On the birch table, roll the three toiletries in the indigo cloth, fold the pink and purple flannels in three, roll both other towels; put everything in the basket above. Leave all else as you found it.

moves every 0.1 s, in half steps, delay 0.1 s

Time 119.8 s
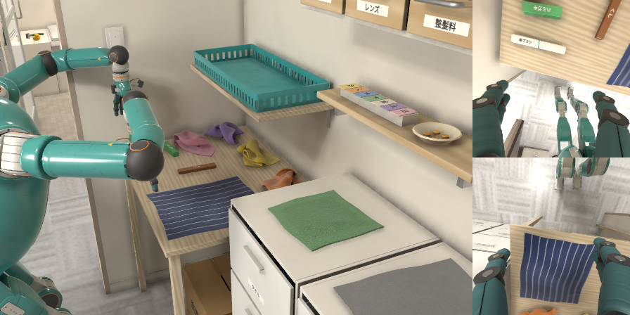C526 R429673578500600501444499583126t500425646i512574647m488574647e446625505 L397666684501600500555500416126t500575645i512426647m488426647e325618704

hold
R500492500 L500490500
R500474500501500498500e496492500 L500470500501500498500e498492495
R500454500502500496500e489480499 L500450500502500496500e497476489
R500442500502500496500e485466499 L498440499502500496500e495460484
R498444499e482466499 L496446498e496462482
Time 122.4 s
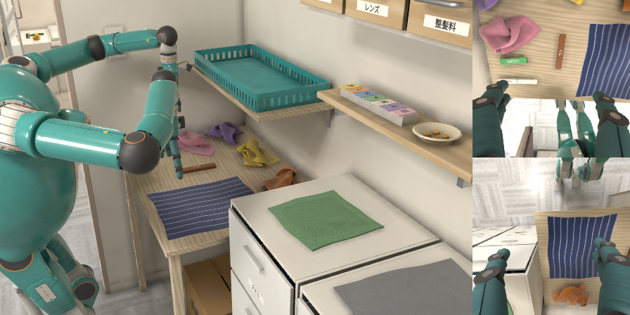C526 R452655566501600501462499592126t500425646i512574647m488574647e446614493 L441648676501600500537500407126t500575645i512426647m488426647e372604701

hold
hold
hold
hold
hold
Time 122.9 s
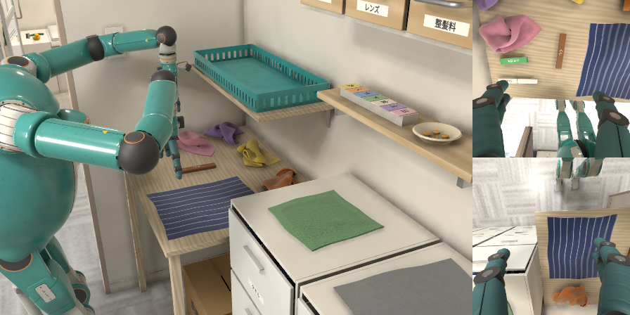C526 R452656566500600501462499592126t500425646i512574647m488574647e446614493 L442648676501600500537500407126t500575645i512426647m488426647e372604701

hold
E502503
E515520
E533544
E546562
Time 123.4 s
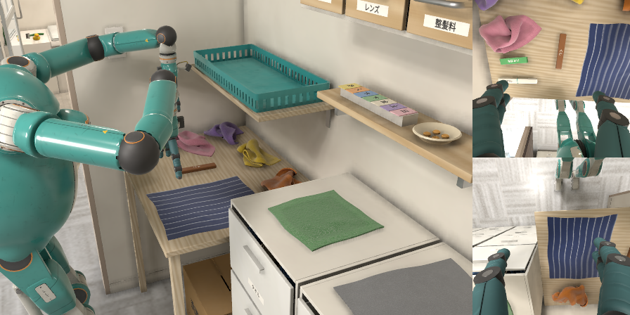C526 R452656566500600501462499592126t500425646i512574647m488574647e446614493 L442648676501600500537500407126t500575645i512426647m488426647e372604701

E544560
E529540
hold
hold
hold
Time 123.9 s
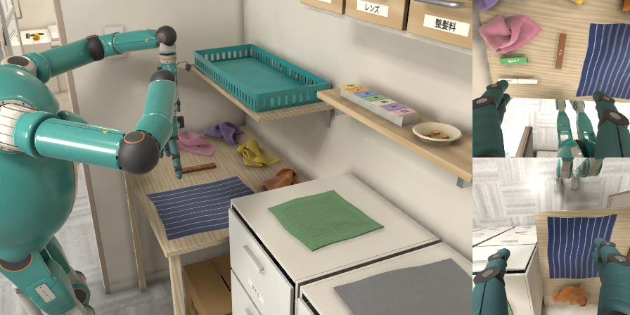C526 R452656566500600501462499592126t500425646i512574647m488574647e446614493 L442648676501600500537500407126t500575645i512426647m488426647e372604701

hold
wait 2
L499502502500488500500
L498504503500476500500
L495506509500472500500
L491508511500472500500
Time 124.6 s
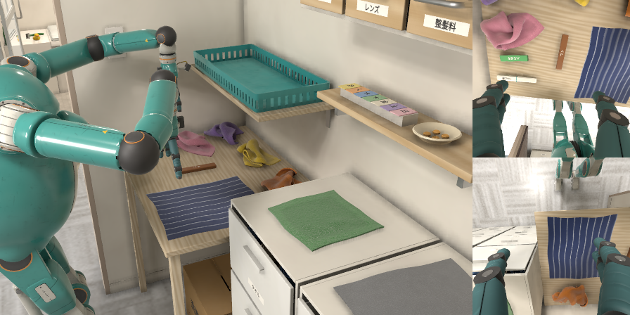C526 R452656566500600501462499592126t500425646i512574647m488574647e446614493 L441649677501600500548500412126t500575645i512426647m488426647e371604702

L490510513500472500500
L490514517500472500500
L488516521500472500500
L486520522500472500500
L485522524500472500500
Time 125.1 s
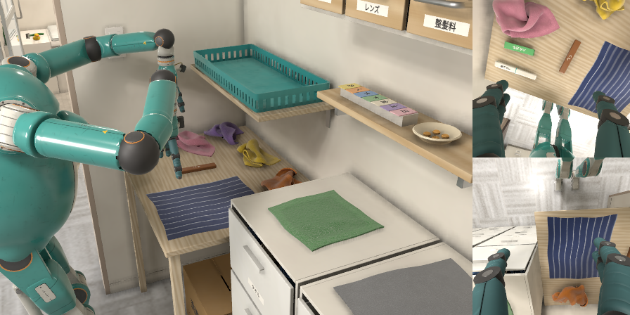C526 R452656566500600501462499592126t500425646i512574647m488574647e446614493 L439653681501600500570500428126t500575645i512426647m488426647e367606704

L483524527500472500500
L483526527500472500500
L482526529500472500500
L481528530500474500500
L480530532499474502500
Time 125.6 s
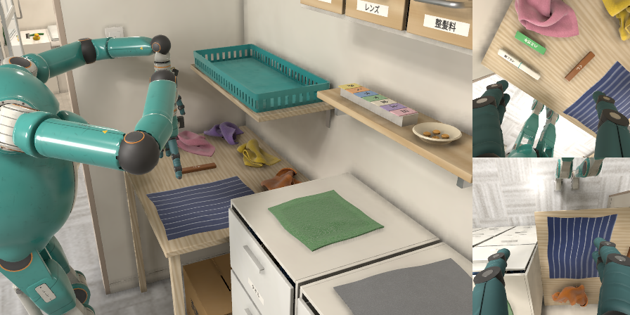C526 R452656566500600501462499592126t500425646i512574647m488574647e446614493 L434660689501600500586499450126t500575645i512426647m488426647e360609708

L481534530499472502500
L481536530500472500500
L481536530502472501500
L481536530502472501500
L482538529500472500500
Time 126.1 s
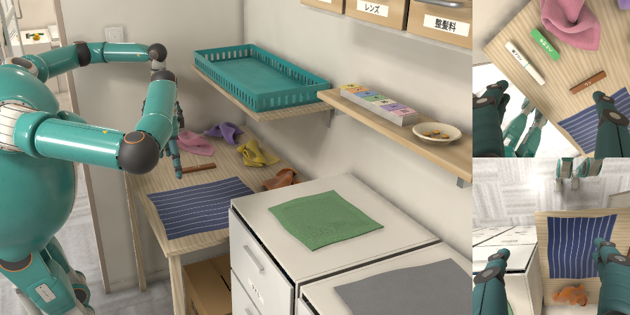C526 R452656566500600501462499592126t500425646i512574647m488574647e446614493 L428669698500600500597500474126t500575645i512426647m488426647e354612711

L483538527500472500500
L483540527500472500500
L484540525500472500500
L485540524500474500500
L487542520500474500500
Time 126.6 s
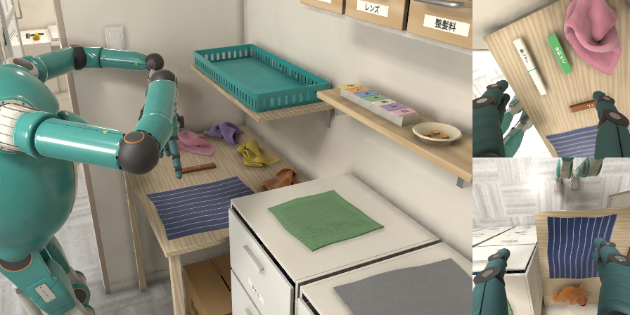C526 R452656566500600501462499592126t500425646i512574647m488574647e446614493 L424680705500600500600500501126t500575645i512426647m488426647e349616712

L489542517500472500500
L488546518500472500500
L488558518500472500500
L487570516500474500500
L499500506500500500500
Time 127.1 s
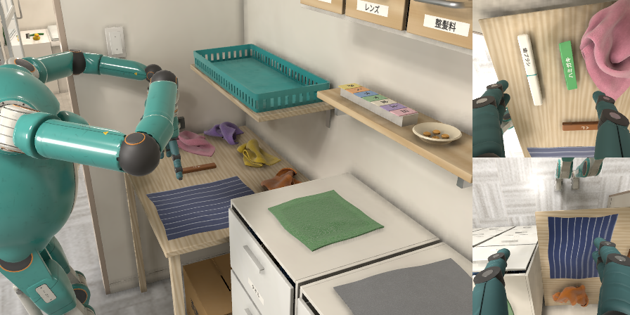C526 R453656565500600501462499592126t500425646i512574647m488574647e446614492 L422690708500600500598500521126t500575645i512426647m488426647e348620712

hold
L497502505
hold
hold
L500502500
L503502495
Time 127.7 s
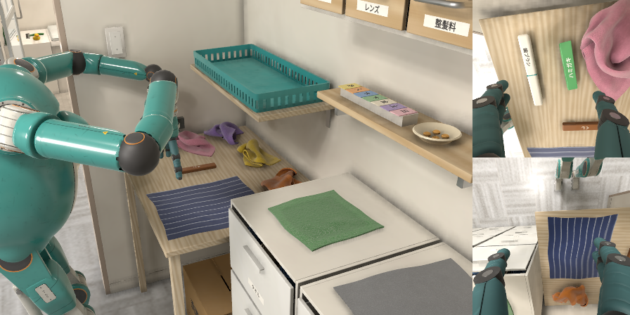C526 R453656565500600501462499592126t500425646i512574647m488574647e446614493 L422690708500600500598500522126t500575645i512426647m488426647e348620712

L506502490
L506500490
L504500493
hold
hold
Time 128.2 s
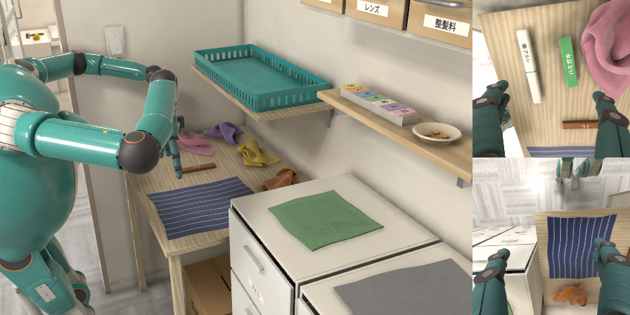C526 R452656566500600501462499592126t500425646i512574647m488574647e446614493 L423690706500600500598500522126t500575645i512426647m488426647e349620712

hold
hold
L498500503 B500499500
L496500507 B500496500
L495500513 B500493500
L494500515 B500491500
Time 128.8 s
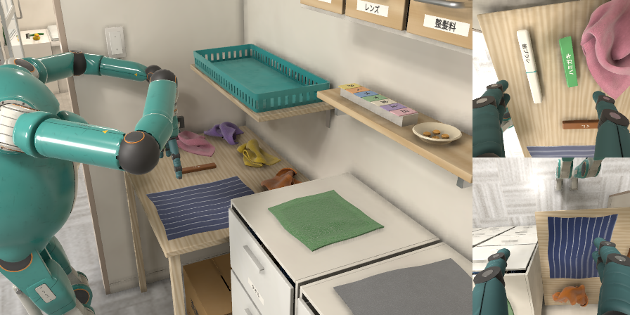C526 R453655565501600501462499592126t500425646i512574647m488574647e446614492 L423690706500600499598500522126t500575645i512426647m488426647e349620711

L492500518 B500490500
L490500522 B500488500
L490500526 B500486500
L491500525 B500485500
L489500524 B500485500
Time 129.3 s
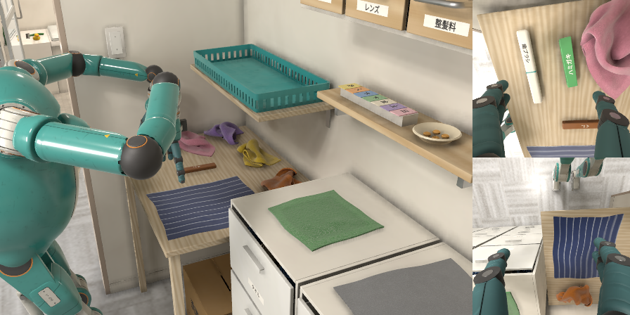C526 R456656558501600501462499592126t500425646i512574647m488574647e449614485 L423690706500600500598500522126t500575645i512426647m488426647e349619705

L487500527 B500486500
L489500528 B500486500
L491500525 B500487500
L491500520 B500488500
L492500518 B500489500
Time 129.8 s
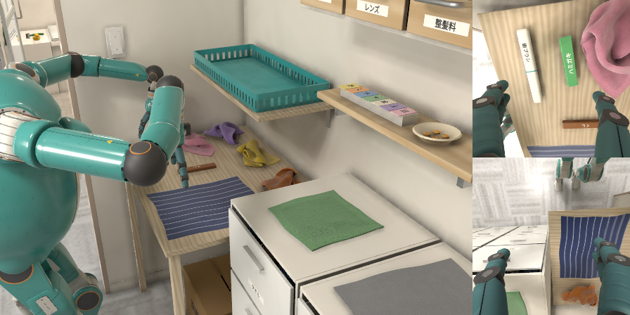C526 R458656551500600501462499592126t500425646i512574647m488574647e452614478 L423690706500600500598500522126t500575645i512426647m488426647e349619698

L493500517 B500491500
L496500511 B500494500
L498502508 B500497500
hold
hold
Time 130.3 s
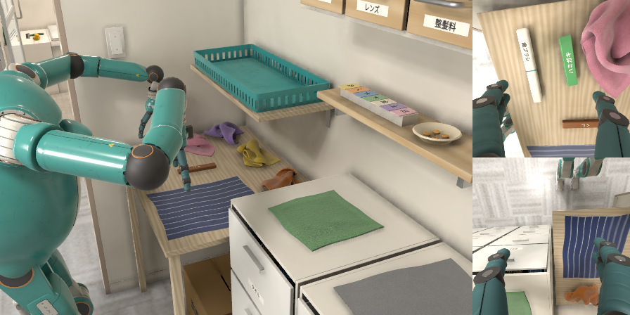C526 R460656548500600501462499592126t500425646i512574647m488574647e453614475 L423690706500600500598500522126t500575645i512426647m488426647e350618696

hold
hold
L500502500
L498510503500494500500
L496520507500490500500
L494532510500488500500
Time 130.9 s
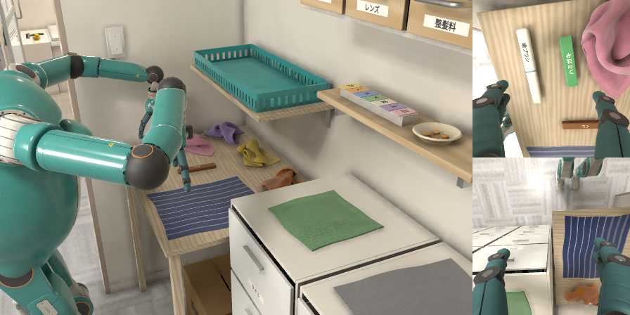C526 R460656549501600501462499592126t500425646i512574647m488574647e453614475 L423692706500600500597500525126t500575645i512426647m488426647e350619696

L493544517500488500500
L492550518500488500500
L491546516502488501500
L495536513503488499500
L496526507501488498500
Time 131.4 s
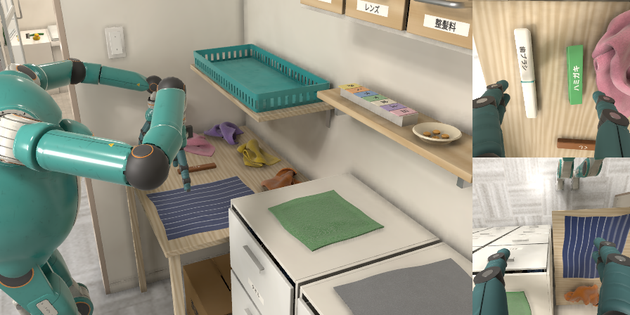C526 R460656549500600501462499592126t500425646i512574647m488574647e453614475 L421704710499600500593501536126t500575645i512426647m488426647e350625695

L498512503
L499502502500498500500
hold
L500500500
L500502500
L500506500
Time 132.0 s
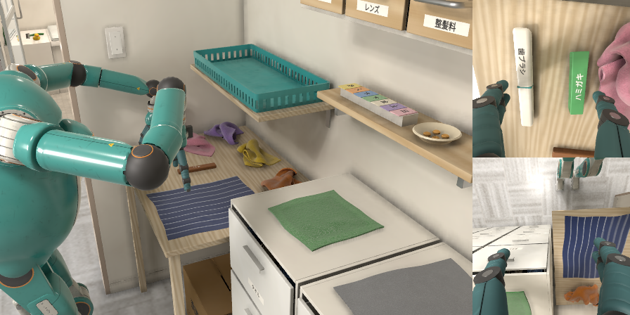C526 R460656549501600501462499592126t500425646i512574647m488574647e453614475 L420706711500600500592500540126t500575645i512426647m488426647e350626695

L500512500
L502520501
L502526501
L500524500
L500516500
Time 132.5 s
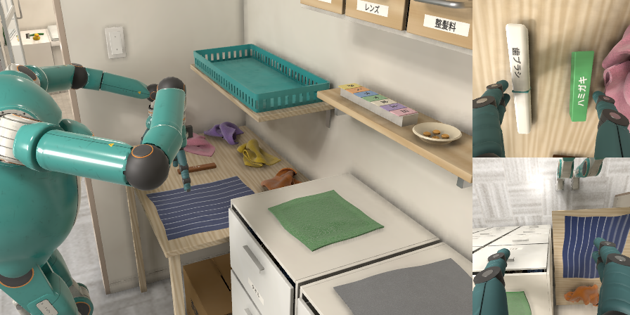C526 R460656549500600501462499592126t500425646i512574647m488574647e453614475 L421712711500600500592500540126t500575645i512426647m488426647e352629694

hold
L500502500
Lt500498500i500501500m500501500
Lt500496501i500503501m500503501
Lt500498500i500502500m500502500
Lt500497501i500503501m500503501
Lt500498500i500502500m500502500
L500498500
L500496500t500495501i500504501m500504501
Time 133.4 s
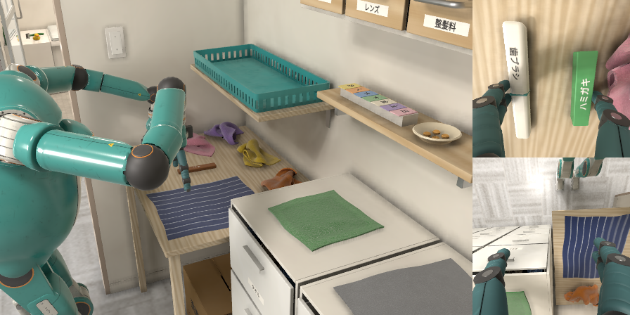C526 R460656549500600501462499592126t500425646i512574647m488574647e453614475 L420712711500600500592500540123t500570646i512430647m488430647e352629694

Lt500497499i500503499m500503499
L502496501t500499500i500501500m500501500
Lt500496501i500503501m500503501
L500498500t500498499i500503499m500503499
Lt500498500i500502500m500502500
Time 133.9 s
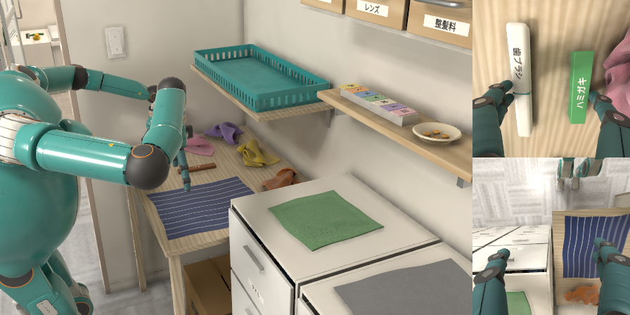C526 R460656549500600501462499592126t500425646i512574647m488574647e453614475 L421711711500600500592500540115t500566647i512434648m488434648e352629694

Lt500496501i500504501m500503501
L500498500t500492501i500506501m500506501
Lt500499499i500502499m500502499
Lt500500499i500501499
Lt500504499i500497499m500497499
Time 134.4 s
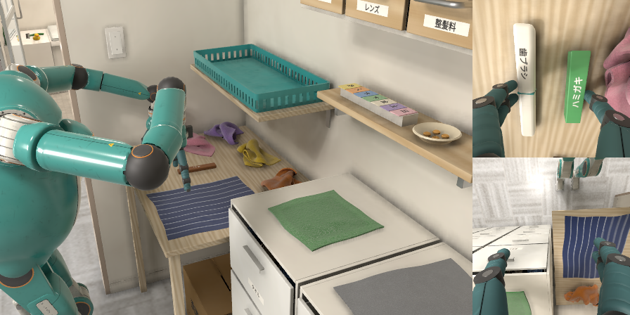C526 R460656549500600501462499592126t500425646i512574647m488574647e453614475 L421711711500600500592500540106t500562646i512439647m488438647e352629694

Lt500497500i500502500m500501500
Lt500499500i500501500m500501500
Lt500496500i500504500m500505500
Lt500501500i500499500m500499500
Lt500497500i500502500m500502500
L500498500t500500499
Lt500499500m500503500
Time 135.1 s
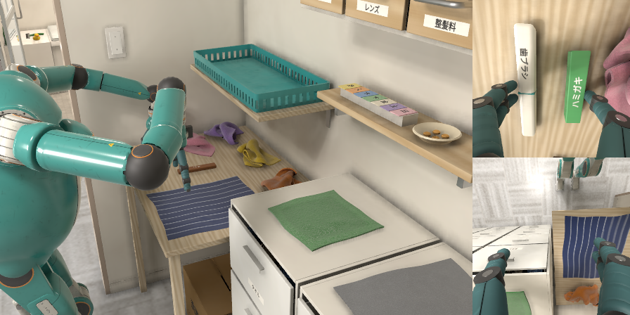C526 R460656549500600501462499592126t500425646i512574647m488574647e453614475 L421711711500600500592500540104t500560646i512440647m488439647e352629694

Lt500495501i500505501m500505501
Lt500499500i500501500m500501500
Lt500496500i500503500m500503500
Lt500493500i500505500m500505500
Lt500492500i500506500m500506500
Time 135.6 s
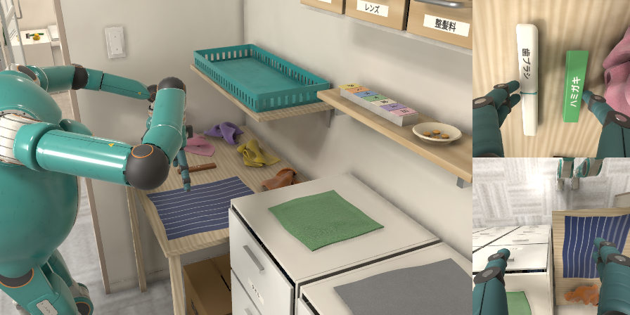C526 R460656549500600501462499592126t500425646i512574647m488574647e453614475 L421711711500600500592500540095t500556646i512444647m488444647e352629694

Lt500496500i500503500m500504500
Lt500495500i500505500m500505500
L500498500t500498500i500503500m500503500
Lt500504500i500499500m500499500
Lt500500499i500502500m500503500
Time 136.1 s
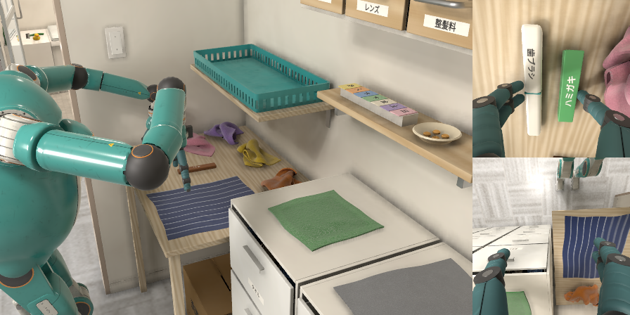C526 R460656549500600501462499592126t500425646i512574647m488574647e453614475 L421711711500600500592500540085t500551646i512449647m488449647e352628694

Lt500500499i500501499m500501499
Lm500502500
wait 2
Lt500498500i500503500m500503500
Lm500502499
L500498500
Lt500498500i500503500m500501500
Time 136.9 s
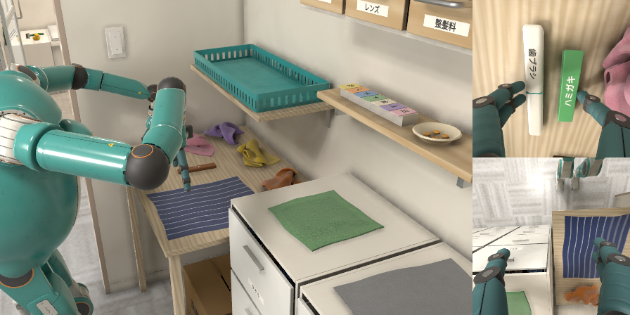C526 R460656549500600501462499592126t500425646i512574647m488574647e453614475 L421711711500600500592500540079t500549645i512453646m488453647e352628694

Lt500494500i500505500m500504500
Lt500500501i500502500m500502500
Lt500496500i500504500m500505500
Lt500495500i500505500m500506500
Lt500492499i500507500m500507500
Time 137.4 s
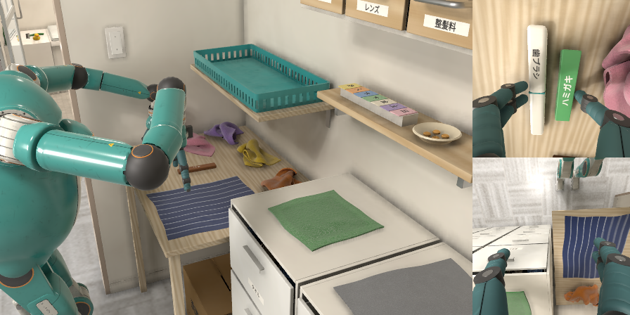C526 R460656549500600501462499592126t500425646i512574647m488574647e453614475 L421710711500600500592500540072t500545646i512457646m488456646e352628694

Lt500501500i500501500m500501500
Lt500501500
Lt500499500i500501500m500501500
Li500501500
hold
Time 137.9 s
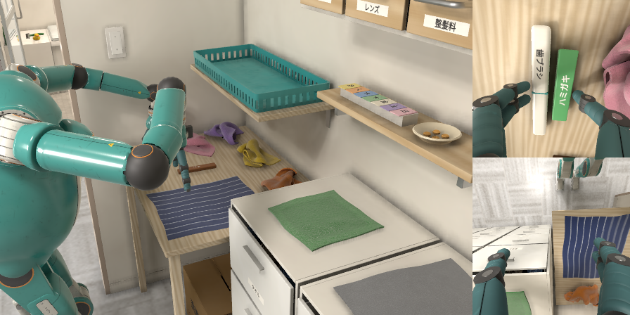C526 R460656549500600501462499592126t500425646i512574647m488574647e453614475 L421710711500600500592500540064t500541645i512460646m488460646e352628694

Li500501500
Lt500497500i500503500m500503500
Lt500497500
Li500503500
Lt500497500i500502500m500502500
Lt500497500i500503500m500503500
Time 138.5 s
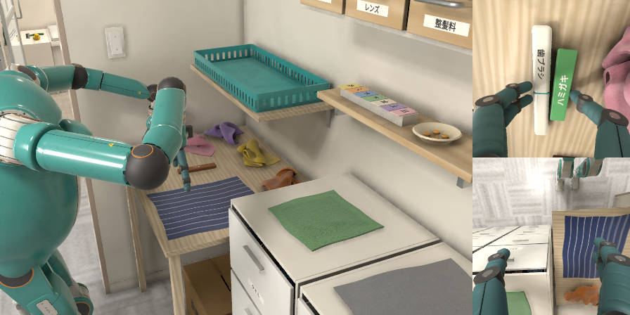C526 R460656549500600501462499592126t500425646i512574647m488574647e453614475 L421710711500600500592500540057t500537645i512463647m488463646e352628694

Lt500495500i500505500m500505500
Lt500495500i500505500m500505500
Lt500495500i500505500m500505500
Lt500501500i500505500m500501500
Lt500497500i500502500m500502500
Lt500493499i500504499m500504499
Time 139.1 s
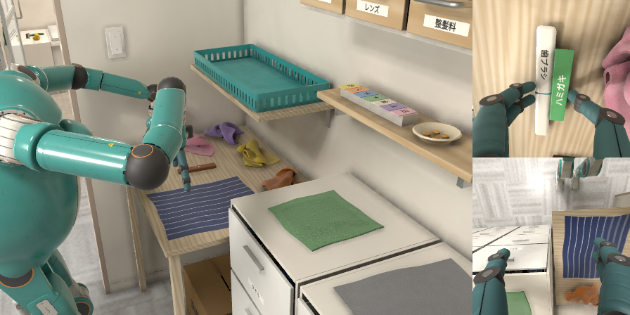C526 R460656549500600501462499592126t500425646i512574647m488574647e453614475 L421710711500600500592500540050t500535646i512468647m488467647e352628694

Lt500489498i500505499m500507499
hold
Lt500490498i500507499m500508499
hold
Lt500491498
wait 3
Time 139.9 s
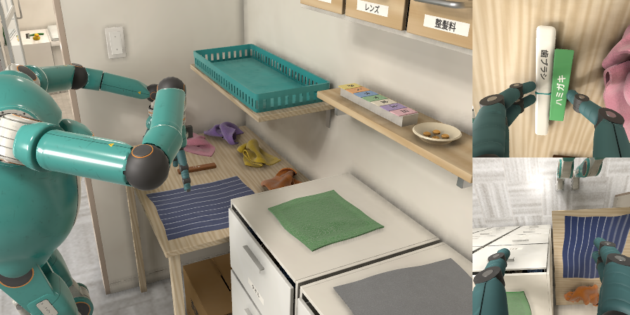C526 R460656549500600501462499592126t500425646i512574647m488574647e453614475 L421710711500600500592500540047t500532645i512468647m488468647e352628694

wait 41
Lt500493499i500506499m500506499
Lt500498500i500502500m500502500
Lt500501500i500499500m500499500
Lt500502500i500498500m500498500
Lt500503500i500496500m500496500
Lt500504500i500495500m500495500
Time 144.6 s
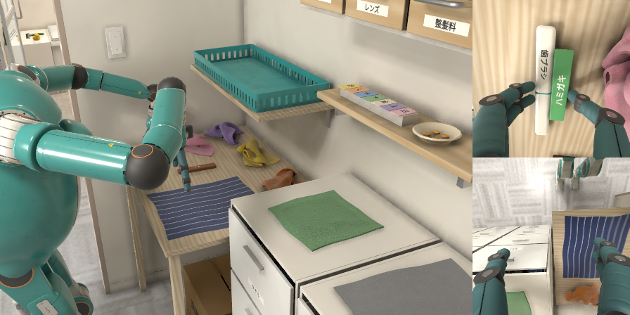C526 R460656549500600501462499592126t500425646i512574647m488574647e453614475 L421710711500600500592500540051t500535646i512467647m488466647e352628694

Li500496500m500496500
Lm500498500
hold
L500504500t500501500
L500508500
